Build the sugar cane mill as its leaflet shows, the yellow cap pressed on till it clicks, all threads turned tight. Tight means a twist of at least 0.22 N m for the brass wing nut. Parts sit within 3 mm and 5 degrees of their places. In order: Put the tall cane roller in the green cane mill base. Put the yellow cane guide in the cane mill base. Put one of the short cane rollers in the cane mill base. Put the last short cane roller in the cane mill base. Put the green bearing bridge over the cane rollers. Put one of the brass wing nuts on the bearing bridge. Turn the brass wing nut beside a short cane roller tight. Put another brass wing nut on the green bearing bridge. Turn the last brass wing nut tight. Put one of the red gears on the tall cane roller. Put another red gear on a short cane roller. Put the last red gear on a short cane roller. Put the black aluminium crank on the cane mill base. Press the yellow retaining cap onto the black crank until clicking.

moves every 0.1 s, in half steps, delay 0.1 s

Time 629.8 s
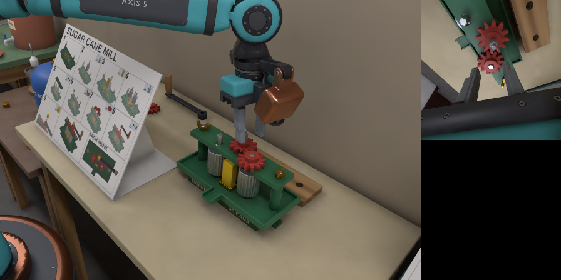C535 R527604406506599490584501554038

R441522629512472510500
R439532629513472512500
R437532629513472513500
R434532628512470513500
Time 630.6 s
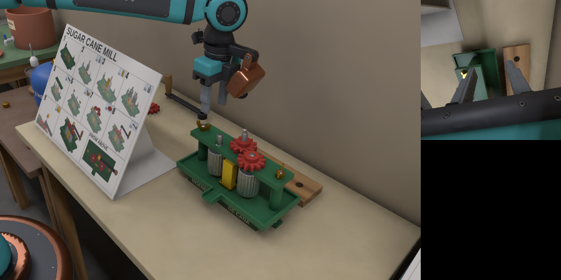C535 R508613446494600502563502578050

R417532618508470514500
R412532614508470514500
R408532612507470514500
R406532609507470517500
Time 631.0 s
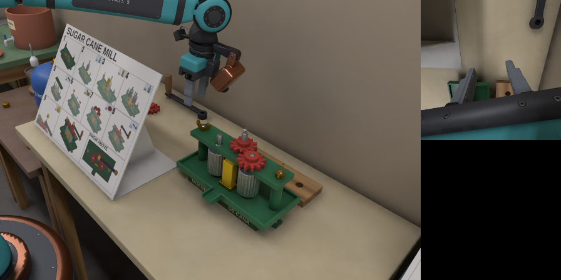C535 R496619465486599504549504587050

R406532607507470517500
R404534604506470517500
R401532604505472517500
R400534602506472517500
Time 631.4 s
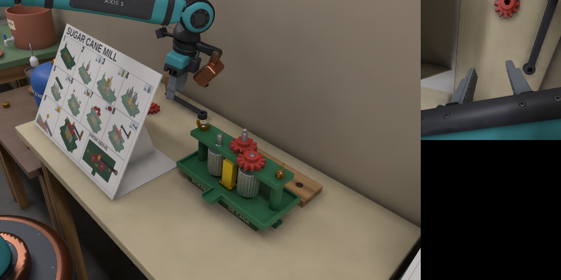C535 R481624482477597504533504594050

R403534600505472515500
R413548588504474513500
R429560571503478512500
R454566546502486510500
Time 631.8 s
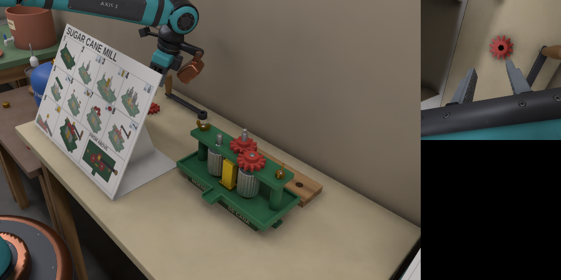C535 R466630497469595501518505598050

R474562525
R489542508
hold
hold
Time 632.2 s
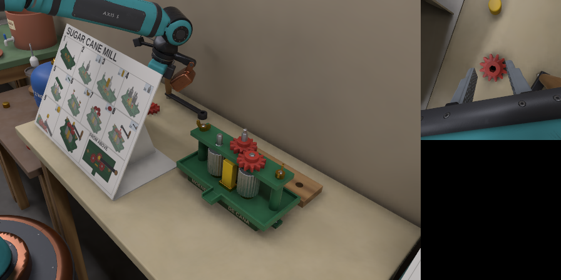C535 R462640502465594500514505599050

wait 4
R500498498
hold
hold
R500508498
R500518498
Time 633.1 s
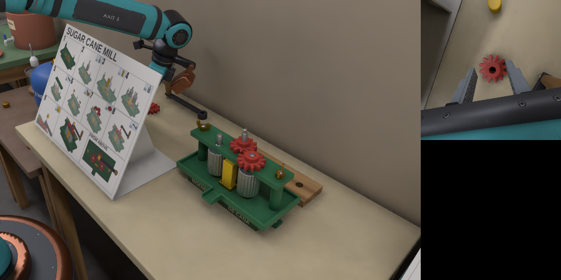C535 R462641502465594501514504599050

R500528498500498500500
R500528498
R500520498
hold
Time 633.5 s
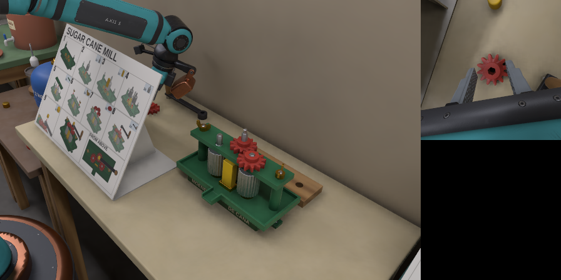C535 R462645502465594500513505599050

hold
hold
R498498500500500498460
R498498500500500498460
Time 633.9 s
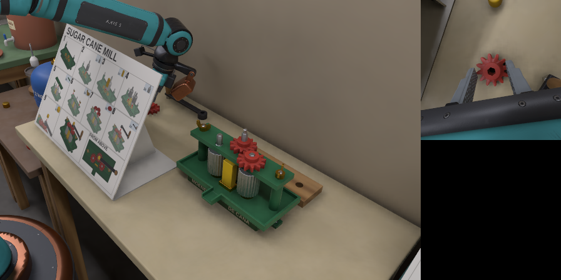C535 R462646501465594500513505599035

R498498498500500500465
hold
hold
hold
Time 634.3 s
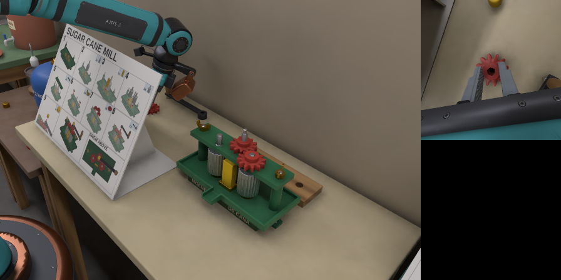C535 R462646501465594500513504599027

R500478498
R501458494
R513432476
R526418452500498500500
R544420423500496500500
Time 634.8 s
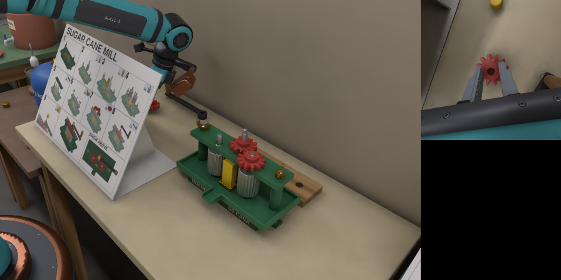C535 R463639500465594500513505599027

R558430402
R565440391500494500500
R565444385
R565444386500494500500
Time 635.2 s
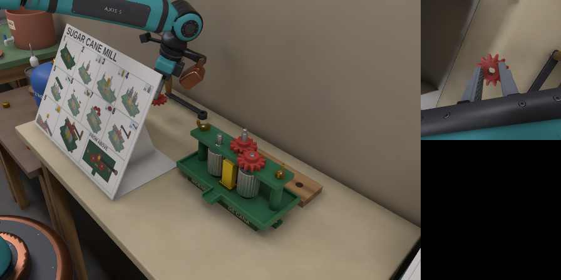C535 R472629485465594500511504599027

R566444384498494498500
R567444385498494498500
R567446383498494500500
R566446384500494500500
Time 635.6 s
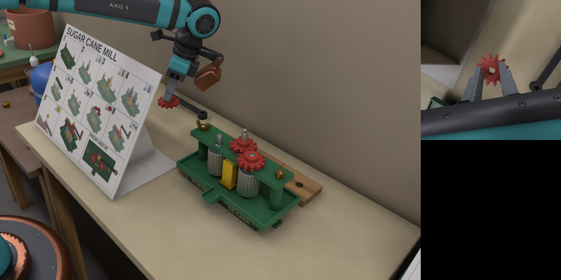C535 R483620467465594499508504600027

R567446384500494500500
R566446385
R567446386498494500500
R566446386498494500500
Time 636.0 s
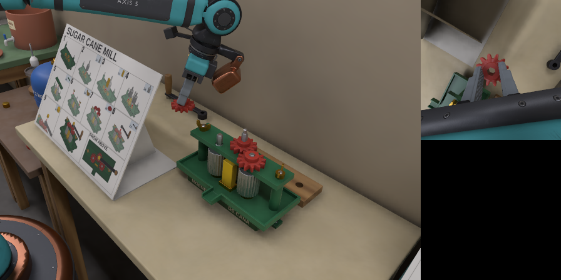C535 R494612449465594498505504600027

R566444386498494500500
R565444385500494500500
R566448386
R561468392500494500500
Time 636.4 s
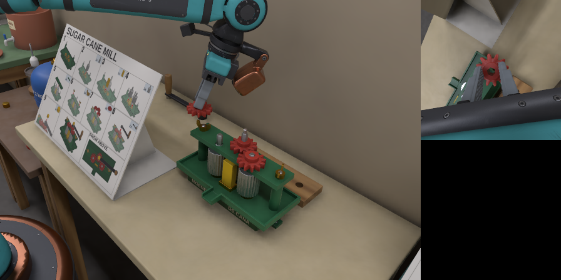C535 R505603430465594497502504600027

R554492405
R537520433
R520536464
R506532486
